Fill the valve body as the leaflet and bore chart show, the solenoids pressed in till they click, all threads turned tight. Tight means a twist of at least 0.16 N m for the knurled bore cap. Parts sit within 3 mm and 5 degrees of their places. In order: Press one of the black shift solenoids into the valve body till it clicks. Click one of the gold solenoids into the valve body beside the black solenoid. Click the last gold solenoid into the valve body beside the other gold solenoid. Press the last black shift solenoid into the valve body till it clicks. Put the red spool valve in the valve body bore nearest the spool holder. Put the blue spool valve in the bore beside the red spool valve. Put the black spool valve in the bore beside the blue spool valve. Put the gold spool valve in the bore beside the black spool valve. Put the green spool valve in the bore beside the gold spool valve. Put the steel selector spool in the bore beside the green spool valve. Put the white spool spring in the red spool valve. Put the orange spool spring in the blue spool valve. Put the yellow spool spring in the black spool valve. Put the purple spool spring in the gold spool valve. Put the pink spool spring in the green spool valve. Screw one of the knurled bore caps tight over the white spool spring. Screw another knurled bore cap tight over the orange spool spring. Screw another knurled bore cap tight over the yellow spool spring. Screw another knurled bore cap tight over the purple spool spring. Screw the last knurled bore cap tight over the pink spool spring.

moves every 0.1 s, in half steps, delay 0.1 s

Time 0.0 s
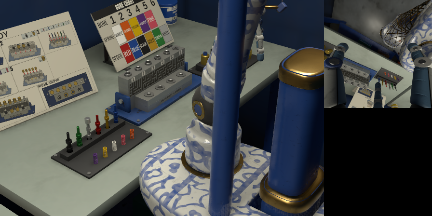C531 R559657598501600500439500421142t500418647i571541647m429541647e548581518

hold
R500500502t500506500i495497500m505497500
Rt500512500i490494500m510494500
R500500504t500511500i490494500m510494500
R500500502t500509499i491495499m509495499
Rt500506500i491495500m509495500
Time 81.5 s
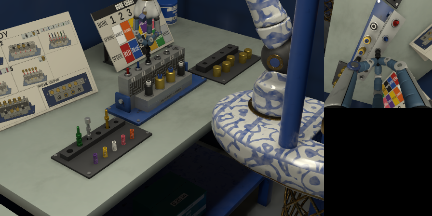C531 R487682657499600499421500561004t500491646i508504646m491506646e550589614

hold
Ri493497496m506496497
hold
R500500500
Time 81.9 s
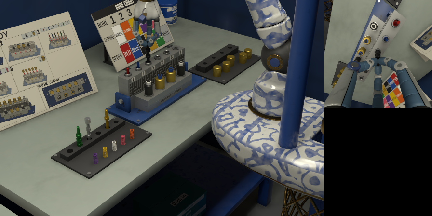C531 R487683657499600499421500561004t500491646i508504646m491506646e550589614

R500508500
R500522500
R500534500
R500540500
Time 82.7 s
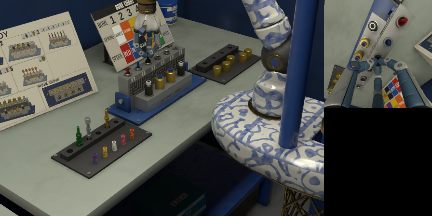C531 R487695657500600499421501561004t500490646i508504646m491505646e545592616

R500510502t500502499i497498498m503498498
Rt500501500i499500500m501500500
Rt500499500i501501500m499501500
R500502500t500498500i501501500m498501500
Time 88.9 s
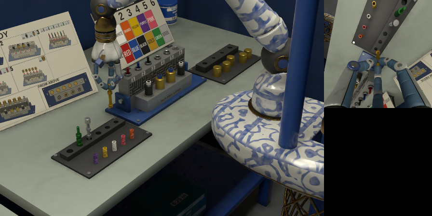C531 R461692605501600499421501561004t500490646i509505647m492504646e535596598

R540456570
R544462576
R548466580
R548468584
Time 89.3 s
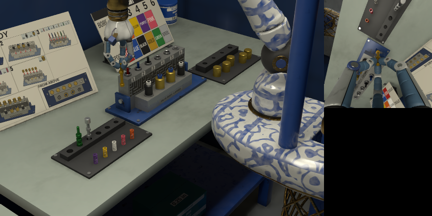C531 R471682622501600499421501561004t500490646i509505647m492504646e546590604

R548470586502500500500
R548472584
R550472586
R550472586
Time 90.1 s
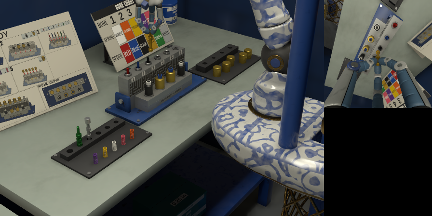C531 R492671660500600499421501561004t500490646i509505647m492504646e555587613

R520534534
R508532514
R502520504
R500510500
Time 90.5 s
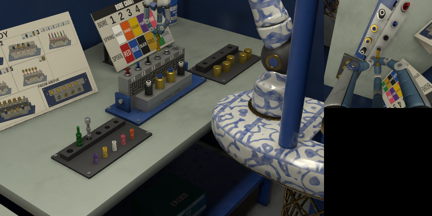C531 R496676667500600499421501561004t500490646i508505647m491504646e554588615

hold
hold
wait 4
R500502500
R498506502496500500500
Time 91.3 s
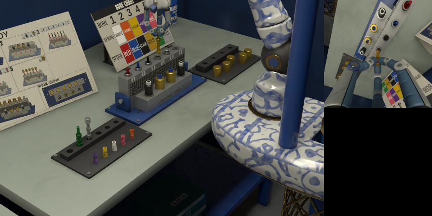C531 R496678667500600500421501561004t500490646i508505647m491504646e553588616

R498508502
R498508502498500500500
R500508500498500502500
R500510500t500506497i494495496m506498498
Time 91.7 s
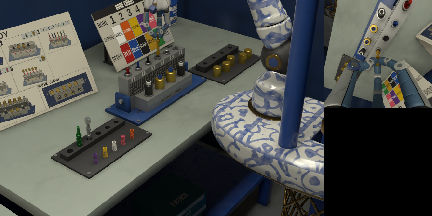C531 R495680667500600497421502561004t500490646i508505647m491504646e552589617

R500510500
R500508500
R500508500
R500510500
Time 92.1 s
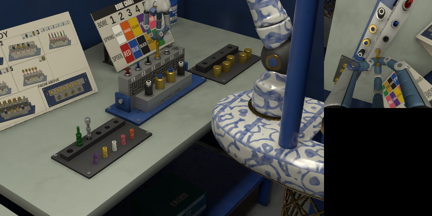C531 R495681667500600497421502561004t500490646i508505646m492505646e552590617

R500498500m505496496
R500496500
hold
hold
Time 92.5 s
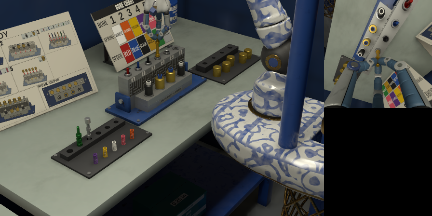C531 R495681667500600497421502561004t500490646i508504646m491505646e552590617

hold
Ri494497497m506495497
R500496500
R500488500
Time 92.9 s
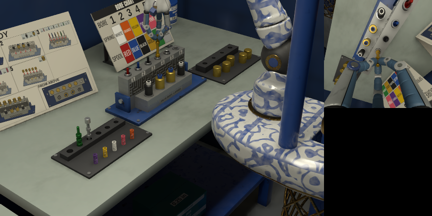C531 R495681667500600497421502561004t500490646i508504646m491505646e552589617

R500482500
R500484500
R500488500
hold
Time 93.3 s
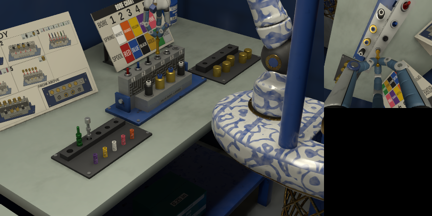C531 R495678667500600497421502561004t500490646i508505646m491505647e553589617

hold
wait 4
Rt500505498i494497497m506494496
hold
hold
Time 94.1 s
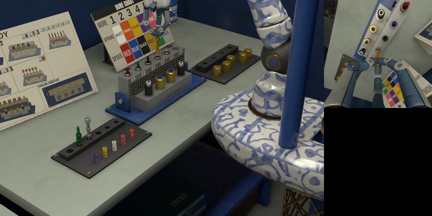C531 R495678667500600497421502561004t500490646i508505646m491505647e553589617

hold
R500504498504500498500
R500508498506500498500
R500508498
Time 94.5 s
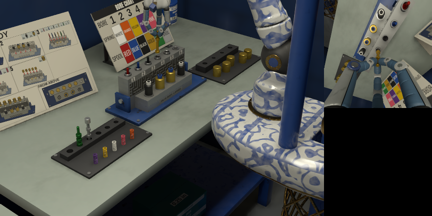C531 R495678667500600499421501561004t500490646i508505646m490504647e553589616

R502508500502500500500
R502508500502500500500m508496495
R500508500
R500508500
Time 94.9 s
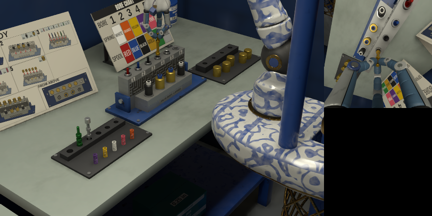C531 R495680667501600500421500561004t500490646i508505646m491504646e552589616

R500510500
R500510500
R500508500
R500500500
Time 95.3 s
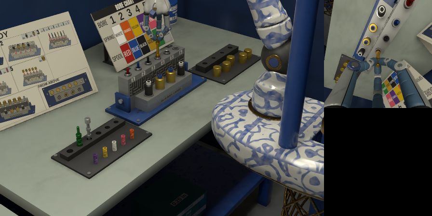C531 R495682667500600500421500561004t500490646i508505646m491504646e552589616

hold
hold
hold
hold
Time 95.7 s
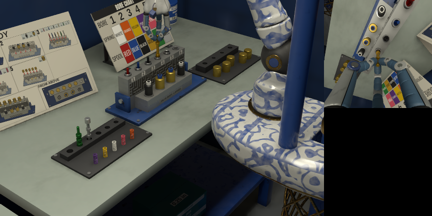C531 R495682667500600500421500561004t500490646i508505646m491504646e552589616

hold
hold
Rt499506497i495496497m506496497
hold
R500502500
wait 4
R502500500
hold
R498498500
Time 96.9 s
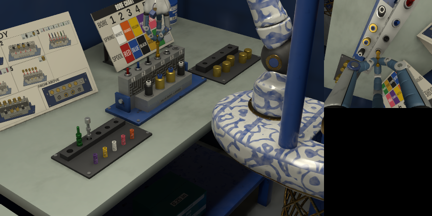C531 R495682667501600500421500561004t500490646i508505646m491504646e552589616

R496496500
R498498502
R500502502
hold
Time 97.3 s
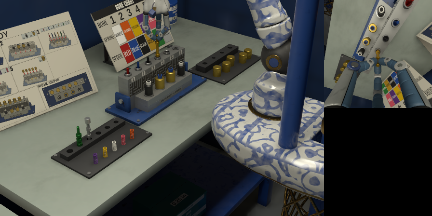C531 R495682667501600500421500561004t500490646i508505646m491505646e552589616

R500502500
R500502500
R500504500
hold
R502502498
R502498500
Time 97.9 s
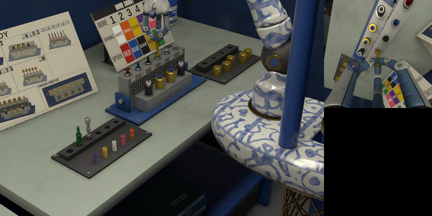C531 R495682667500600500421500561004t500490646i508505646m491504646e552589616

R502498504
hold
R504498498
hold
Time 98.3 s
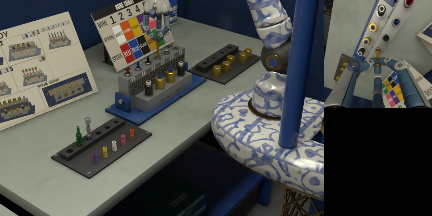C531 R495682668501600500421500561004t500490646i508505646m491504646e552589616

hold
R500500500
R500502500
hold
R500504500
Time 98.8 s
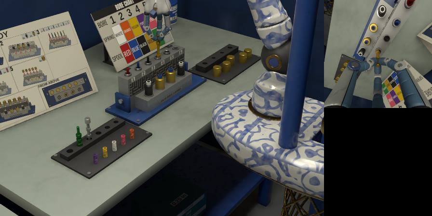C531 R496682667500600500421500561004t500490646i508505646m491504646e552589616

hold
R500502500
R498500500
R498498496
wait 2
R500496500
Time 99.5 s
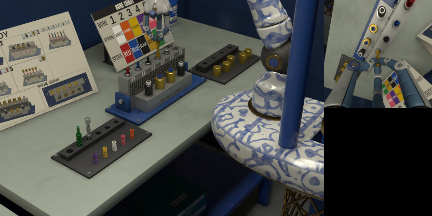C531 R495682667501600500421500561004t500490646i508505646m491505646e552589616

hold
R500500500t499506497m507497496
R498504500
hold
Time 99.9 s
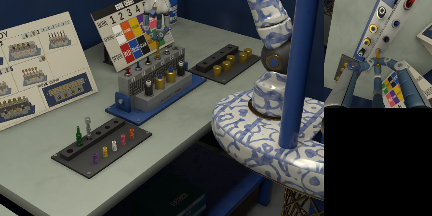C531 R495682667501600500421500561004t500490646i508505646m491505646e552589616

R500502500
R502502500
R500502500
R500502500
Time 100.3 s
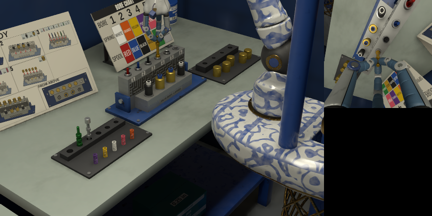C531 R495682666501600500421500561004t500490646i508505646m492505646e552589616

R500504500
hold
R500502502
R500502500
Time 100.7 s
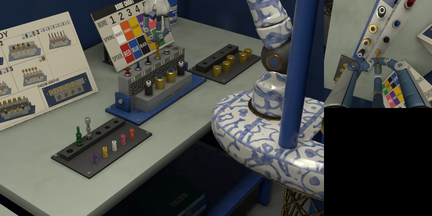C531 R495683667501600500421500561004t500490646i508505646m492505646e552589616

R500502500
R500502500
R500504500
hold
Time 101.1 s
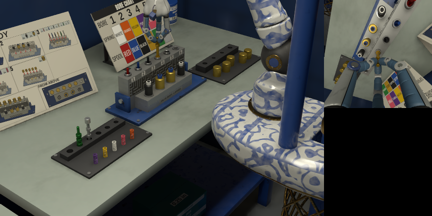C531 R495684667501600500421500561004t500490646i508505646m492505646e552589616

R500502500
R500502500
R500502500
R500502500
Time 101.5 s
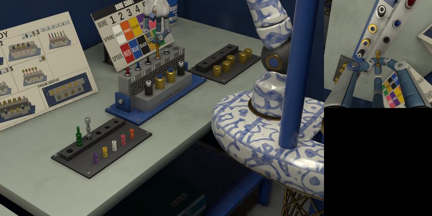C531 R495684667500600500421500561004t500490646i508505646m492505646e551589616

R500504500
hold
R500502500
R500502500
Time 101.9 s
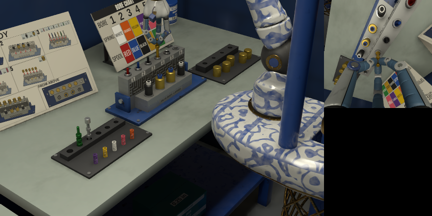C531 R495685667501600500421500561004t500490646i508505646m492505646e551590617

R500504500
hold
R502502500
R502502500
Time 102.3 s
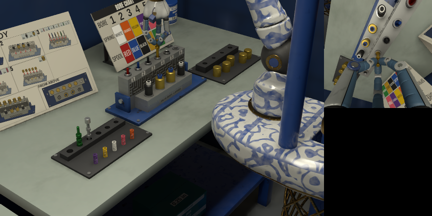C531 R495686667501600500421500561004t500490646i508505646m492505646e551590617

R500502500
R500502500t499506497m506495497
R500504500
hold
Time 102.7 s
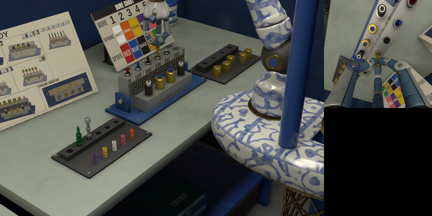C531 R495686667501600500421500561004t500490646i508505646m491505646e551590617

R500502500
R500502500
R500502500
R500502500
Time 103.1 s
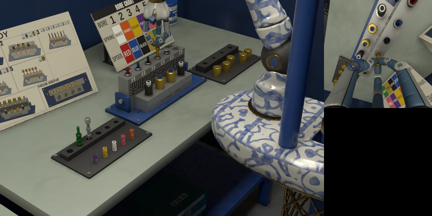C531 R495687667501600500421500561004t500490646i508505646m491505646e551590617

R500504500
hold
R500502500
R500502500
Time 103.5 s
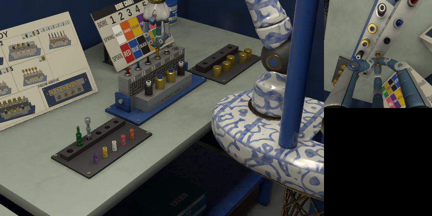C531 R495688667501600500421500561004t500490646i508505646m491505646e550590617

R500502500
R500502500
R500502500
R500504500
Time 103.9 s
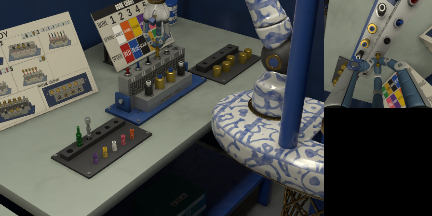C531 R495688667501600500421500561004t500490646i508505646m491505646e550590617

hold
R500502500
R500502500
R500504500
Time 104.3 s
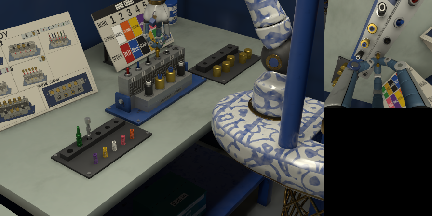C531 R495689667501600500421500561004t500490646i508505646m491505646e550590617

hold
R500502498
R500502498
R500504500
hold
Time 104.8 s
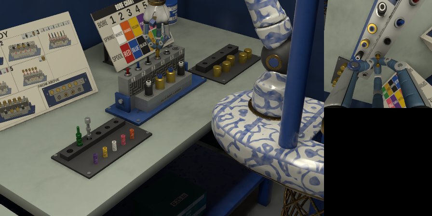C531 R495689667500600500421500561004t500490646i508505646m491505646e550590618

R500504500t499505497i496497498m507497496
hold
R500502500
R500502500t499503498i497498498m505497497
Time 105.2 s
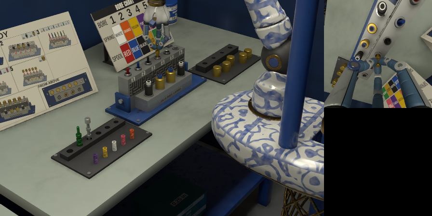C531 R495690667500600500421500561004t500490646i508505646m491505646e550591618

R500504500
hold
R500502498i498498499
R500502498
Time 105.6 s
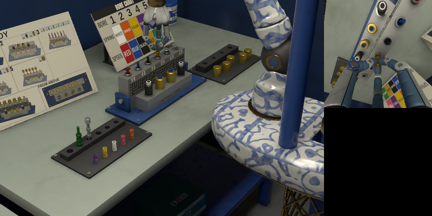C531 R495691667500600500421500561004t500490645i509505646m491505646e549591618

R500504500
Rt499505498i496497498m506497497
R500504500t499504498
Rt499504499i497498499m505498498
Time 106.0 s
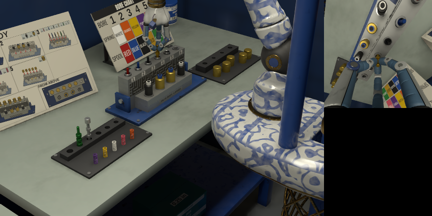C531 R495691667501600500421500561004t500490645i509505646m491505646e549591618

R500502500
R500502500
R500502500
R500504500
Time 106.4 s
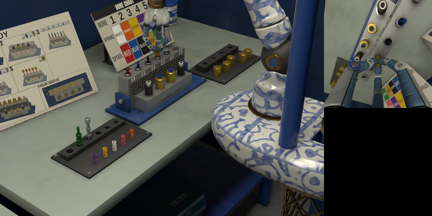C531 R495692667501600500421500561004t500490646i509505647m491505646e549591618

hold
R500502500
R500502500
R500502500
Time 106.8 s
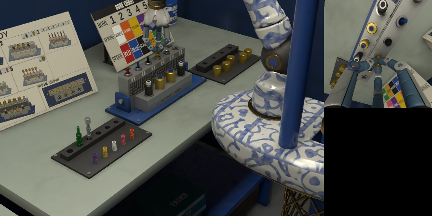C531 R495693667500600500421500561004t500490646i509505647m491505646e549591618

R500502500
R500502498
R500502498
R500502500
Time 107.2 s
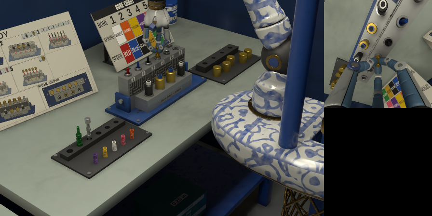C531 R495693667500600500421500561004t500490646i509505647m491505646e549591618

R500504500
hold
R500502500
R500502500
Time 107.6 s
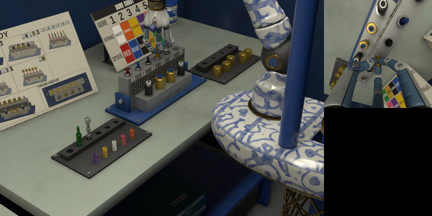C531 R495694667500600500421500561004t500490646i509505647m491505646e549592619

R500502500
R500502500
hold
hold
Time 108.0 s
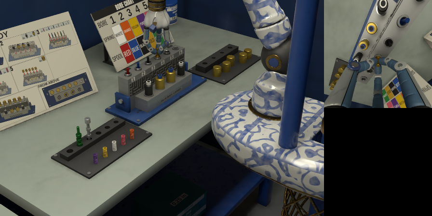C531 R495694667501600500421500561004t500490646i509505647m491505646e548592619

R500506500
R500512500
R500512500
R500510500t500502499m504497498
Rt500501499i499499499m501499499
